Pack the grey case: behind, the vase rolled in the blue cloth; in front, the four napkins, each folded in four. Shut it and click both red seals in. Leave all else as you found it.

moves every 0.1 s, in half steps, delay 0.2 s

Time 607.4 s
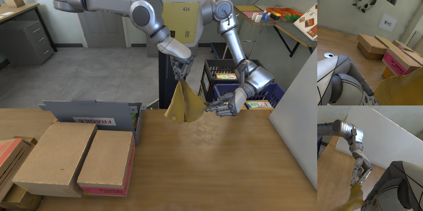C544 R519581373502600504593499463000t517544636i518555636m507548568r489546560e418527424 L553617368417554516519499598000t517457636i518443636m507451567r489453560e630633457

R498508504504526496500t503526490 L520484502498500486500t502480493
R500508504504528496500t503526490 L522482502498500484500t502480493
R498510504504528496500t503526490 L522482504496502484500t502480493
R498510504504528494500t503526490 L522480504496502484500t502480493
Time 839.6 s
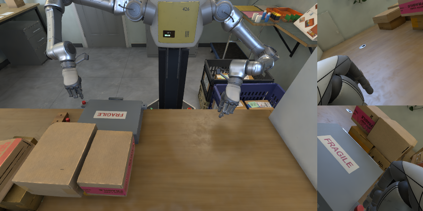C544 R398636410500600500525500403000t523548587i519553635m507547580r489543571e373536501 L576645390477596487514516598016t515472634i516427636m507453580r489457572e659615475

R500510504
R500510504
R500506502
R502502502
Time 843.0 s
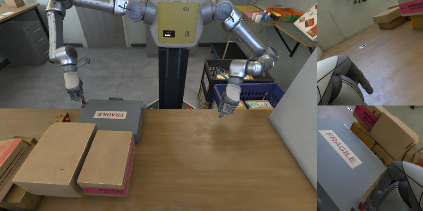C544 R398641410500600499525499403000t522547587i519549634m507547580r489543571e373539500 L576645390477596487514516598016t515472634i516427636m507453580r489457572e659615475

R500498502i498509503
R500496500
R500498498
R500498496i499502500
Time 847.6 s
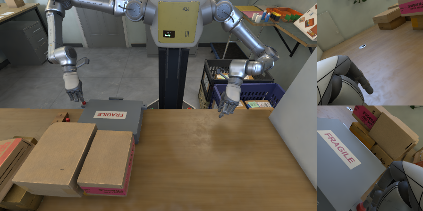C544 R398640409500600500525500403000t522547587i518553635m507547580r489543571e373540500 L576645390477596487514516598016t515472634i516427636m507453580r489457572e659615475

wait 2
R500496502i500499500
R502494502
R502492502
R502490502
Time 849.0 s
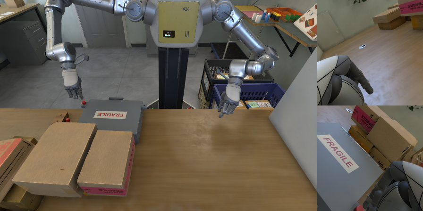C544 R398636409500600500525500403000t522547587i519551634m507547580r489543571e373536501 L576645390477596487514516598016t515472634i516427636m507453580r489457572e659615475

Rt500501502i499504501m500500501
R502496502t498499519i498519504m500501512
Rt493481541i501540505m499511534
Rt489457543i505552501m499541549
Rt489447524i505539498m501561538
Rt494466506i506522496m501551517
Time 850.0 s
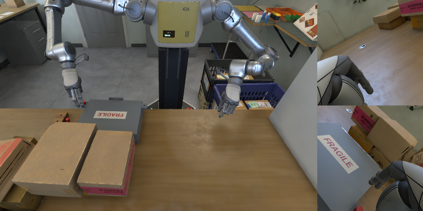C544 R398636409500600500525500403101t509493634i525608636m507611635r489543571e373536501 L576645390477596487514516598016t515472634i516427636m507453580r489457572e659615475

hold
Rt501505501i500502499m500497500
R500500504i500501499m500495500
Ri501502499
Ri501503498
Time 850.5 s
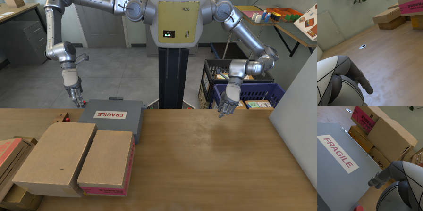C544 R398636409500600500525500403095t510495634i525604637m506609635r489543571e373536501 L576645390477596487514516598016t515472634i516427636m507453580r489457572e659615475

Ri501504498
Ri500505498
Rt500502500i500508498m500498500
Rt500506501i500505499m500496500r500501498
Rt500499499i500505498m500501500r501500500
Ri500500499r500500501
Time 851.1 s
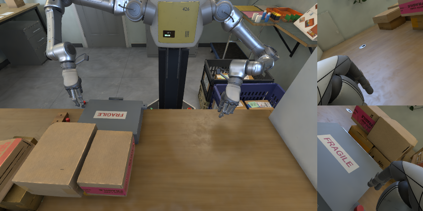C544 R398636409500600500525500403092t510498634i525607637m506605635r489543571e373536501 L576645390477596487514516598016t515472634i516427636m507453580r489457572e659615475

Rt500500499i500496499m500499500
Rt501505500m500495500
R502500502t501508500i500494500m500492500
R502502504i500493500m500495500
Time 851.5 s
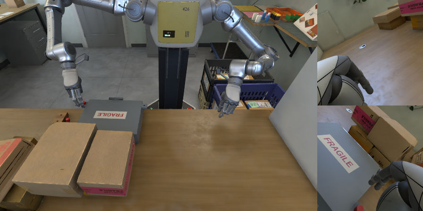C544 R398636409500600500525500403090t510498634i525605635m506604635r489543571e373536501 L576645390477596487514516598016t515472634i516427636m507453580r489457572e659615475

Rt501506500i500490500m500494500
R500502504t501506500i500490500m500493500
R500502502t501508500i500490500m501490500
R502504502t501509500i500490500m501489500
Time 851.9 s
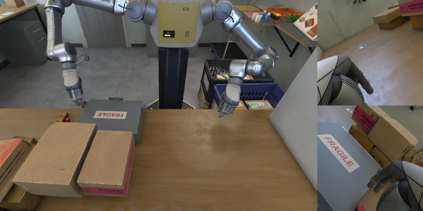C544 R398637409500600500525500403073t511507634i525595635m506596635r489543571e373537501 L576645390477596487514516598016t515472634i516427636m507453580r489457572e659615475

R502504502t502510500i500489500m500489500
R500504502t502510500i500489500m500490500
R500504502t502510501i500489500m500490500
R502506502t501509501i500495500m500495500
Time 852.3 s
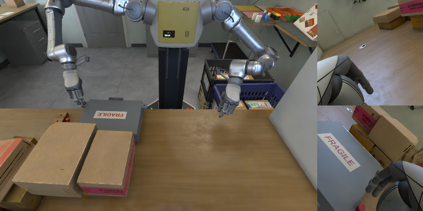C544 R398638409500600500525500403048t513518634i525581635m507582635r489543571e373538501 L576645390477596487514516598016t515472634i516427636m507453580r489457572e659615475

R502508502t501508500i500495500m500495500
R500510502t501503500m500495500
R500512502t501504500i500496500m500495500
R500514502t500504499m500498499r500500499
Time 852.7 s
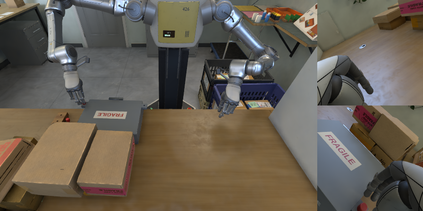C544 R399640409500600500525500403028t515529634i525572635m507574635r489543571e373539500 L576645390477596487514516598016t515472634i516427636m507453580r489457572e659615475

R500512502t500501500m500499500r501500500
R502508502
Rt500504499i500498499m500498499r500500499
Rt500501500i500499500m500499500r499500500
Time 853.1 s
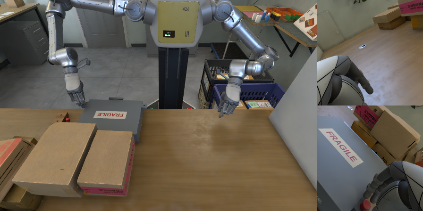C544 R398643409500600500525500403022t515532634i525569635m507570635r490543571e372542499 L576645390477596487514516598016t515472634i516427636m507453580r489457572e659615475

R500498504t500503500i500499500m500499500
Rt500505499i500497500m500497500r500500498
Rt500499500i501500500m500500501r500500501
Rt500501500i500498500m500498500r500500501
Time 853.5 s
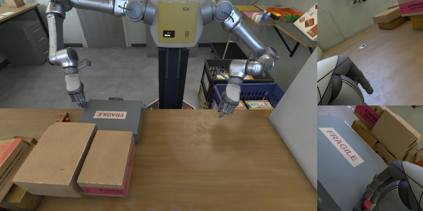C544 R398644409500600500525500403018t516534634i525568635m507569635r489543571e372542499 L576645390477596487514516598016t515472634i516427636m507453580r489457572e659615475

Rt500502501i500496500m500495500
hold
Rt501504500i500501500m500495500
Rt500501500i500499500m500499500
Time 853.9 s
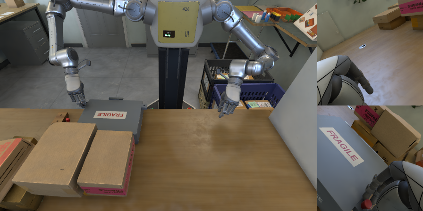C544 R398643409500600500525500403013t516536634i526566636m507565635r489543571e372541499 L576645390477596487514516598016t515472634i516427636m507453580r489457572e659615475

Rt500505498i499496499m500497498r500500499
Rt501508497i499494498m499496497r500500497
Rt501508498
Rt500507498i499495499m500495498r500500497
Rt500507498m500496499r500500497
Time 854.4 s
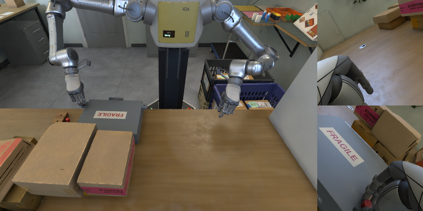C544 R398644409500600500525500403010t517538634i526565635m506563635r489543569e372542499 L576645390477596487514516598016t515472634i516427636m507453580r489457572e659615475

Rt500507498r500500497
Rt500508498r500501497
Rt500508497r500501497
Rt500508497r500501497
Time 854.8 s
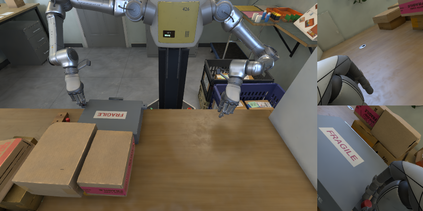C544 R398643409500600500525500403010t517538634i526565636m506563635r489544565e372541499 L576645390477596487514516598016t515472634i516427636m507453580r489457572e659615475

Rt500508497i499494498r500501497
Rt500509498m500495498
R502496502t500509498r500501498
R502494502t500509497r500501499
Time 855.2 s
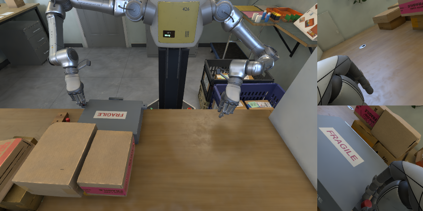C544 R398644409500600500525500403010t517538634i526565636m507563635r489545561e372542499 L576645390477596487514516598016t515472634i516427636m507453580r489457572e659615475

R500492502t500510497r500501499
R500492502t500510497i499494498
R502490502t500510497
Rt500510497
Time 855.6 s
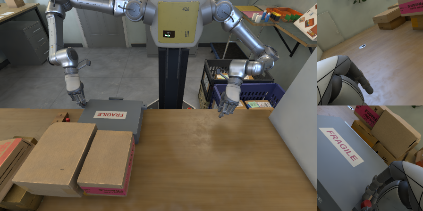C544 R398643409500600500525500403010t517538634i526565636m507563635r489546560e372541499 L576645390477596487514516598016t515472634i516427636m507453580r489457572e659615475

Rt500510497
Rt500510497
Rt500510497
Rt500510497i499493498
Rt500510497
R500496502t500510497
R500498502t500510497
R502500502t499510497
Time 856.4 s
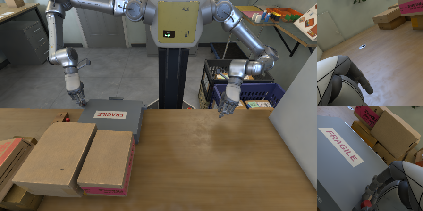C544 R398643409500600500525500403010t517538634i526565636m507563635r489547560e372541499 L576645390477596487514516598016t515472634i516427636m507453580r489457572e659615475

Rt499511497
Rt500511497
Rt500511497
Rt499511496
Rt499511496
Rt499511497
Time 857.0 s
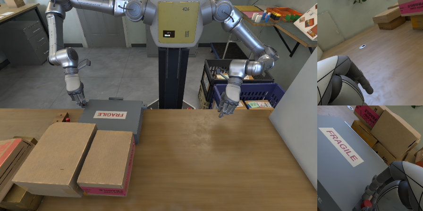C544 R398643409500600500525500403012t516537634i527565635m507564635r489547560e372541499 L576645390477596487514516598016t515472634i516427636m507453580r489457572e659615475

Rt499508498i499495499m500497499
Rt500503499i500498499m500499499
Rt500500499i500500499m500501500
Rt500499500i500501500
Rm500501500
Rt500499500i500501500m500501500
Rt500498500i500503500m500503500
Rt499495500i500506500m500507500r500499503
Ri499504500r500499506
Rm500503500r500499506
Rr500499506
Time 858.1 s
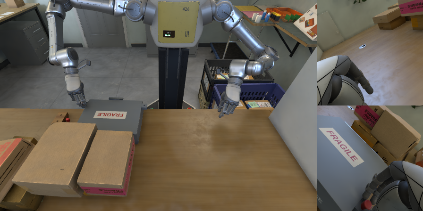C544 R399643409500600500525500403023t515532634i526571636m507570635r489545563e372541499 L576645390477596487514516598016t515472634i516427636m507453580r489457572e659615475

Rr500499505
Rr500499504
hold
hold
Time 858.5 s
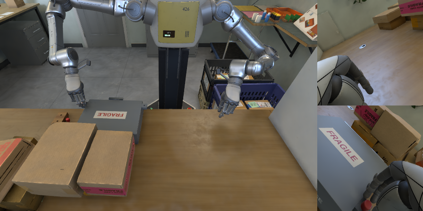C544 R399643409500600500525500403024t515531634i526571636m507571635r489544571e372541499 L576645390477596487514516598016t515472634i516427636m507453580r489457572e659615475

R500492502
R500488502t500499500
R502482502
R502478502i500501500m500501500
R500476502
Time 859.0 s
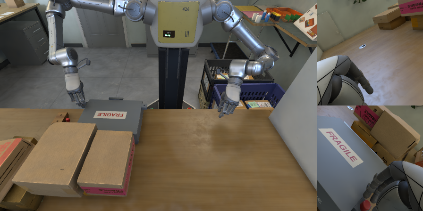C544 R398642409500600500525500403024t515531634i526571636m507571635r489544571e372540500 L576645390477596487514516598016t515472634i516427636m507453580r489457572e659615475

R500476502
R502482502
R500488502
R492492496
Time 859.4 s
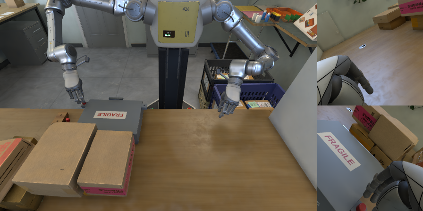C544 R398637409500600500525500403025t515530634i526572636m507572635r489544571e373537501 L576645390477596487514516598016t515472634i516427636m507453580r489457572e659615475

R484496490
R472500480
R460500472
R456500468
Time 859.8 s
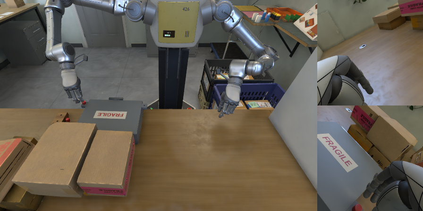C544 R396636407500600500525500403026t515530634i526572636m507572635r489544571e373538500 L576645390477596487514516598016t515472634i517427636m507453580r489457572e659615475

R454502468
R456502470
R462502474
R472504480500500502500
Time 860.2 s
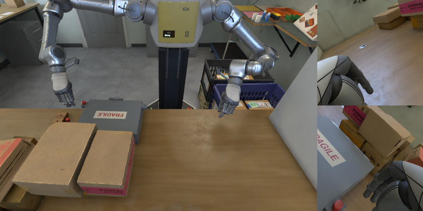C544 R386637400500600500525500403026t515530634i526572636m507572635r489544571e372545498 L576645390477596487514516598016t515472634i516427636m507453580r489457572e659615475

R480508486
R484514490
R486520490
R488526492
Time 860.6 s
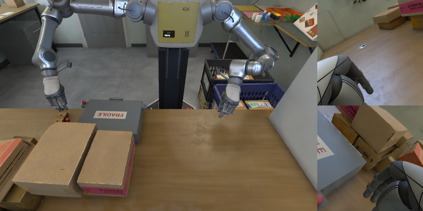C544 R380639396500600500525500403026t515530634i526572636m507572635r489544571e371550495 L576645390477596487514516598016t515472634i516427636m507453580r489457572e659615475

R490530492
R492530496
R496526498
R500520500
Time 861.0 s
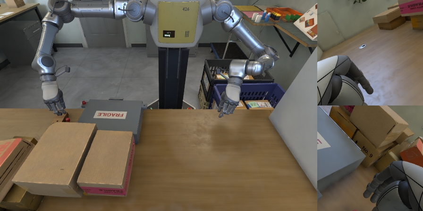C544 R377646394500600500525500403026t515530634i526572636m507572635r489544571e371557493 L576645390477596487514516598016t515472634i516427636m507453580r489457572e659615475

R502514502
R500506502
hold
hold
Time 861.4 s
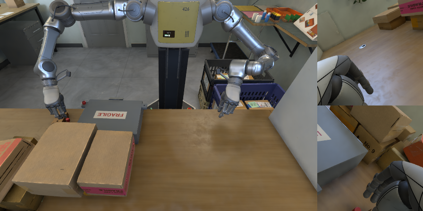C544 R376650393500600500525500403026t515530634i526572636m507572635r489544571e371559492 L576645390477596487514516598016t515472634i516427636m507453580r489457572e659615475

hold
hold
hold
R502496502
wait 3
R502500502
R502502502
R502506504
R502508504
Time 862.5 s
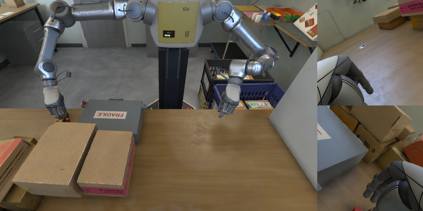C544 R376651393500600500525500403026t515530634i526572636m507572635r489544571e371560492 L576645390477596487514516598016t515472634i516427636m507453580r489457572e659615475

R502510502
R502512502
R502512502
R502512502
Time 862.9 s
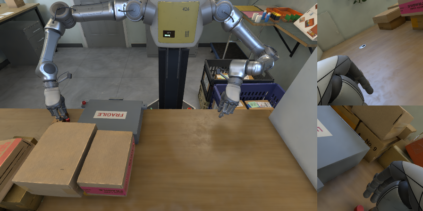C544 R377653393500600500525500403026t515530634i526572636m507572635r489544571e371562492 L576645390477596487514516598016t515472634i516427636m507453580r489457572e659615475

R502512502
R502512502
R502510502
R500510502
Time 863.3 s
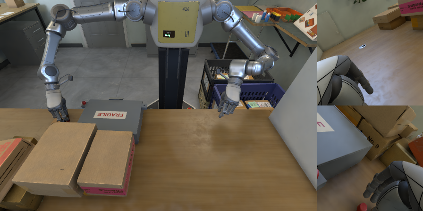C544 R377657393500600500525500403026t515530634i526572636m507572635r489544571e371564492 L576645390477596487514516598016t515472634i516427636m507453580r489457572e659615475

R500510502
R502510502
R502506502
R502504502
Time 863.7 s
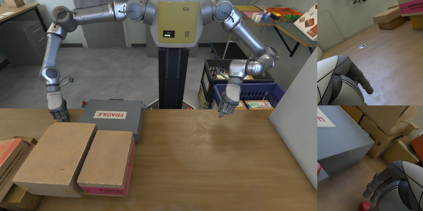C544 R377659393500600500525500403026t515530634i526572636m507572635r489544571e372566491 L576645390477596487514516598016t515472634i516427636m507453580r489457572e659615475

hold
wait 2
Rt500503500i500497500m500497500
Rt501506499i500496499m500498499
Rt500502500i500498500m500499500
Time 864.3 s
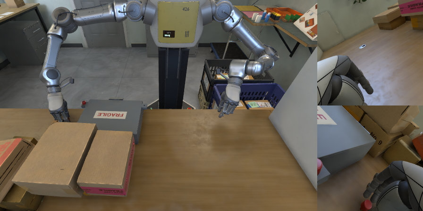C544 R377660393500600500525500403025t515530634i526571636m507572635r489544571e372567491 L576645390477596487514516598016t515472634i516427636m507453580r489457572e659615475

Rt500501500i500499500m500499500
Rt500508498i499496499m500496499r500500499
Rt500499500i500499500m500499500r500499500
Ri500501500
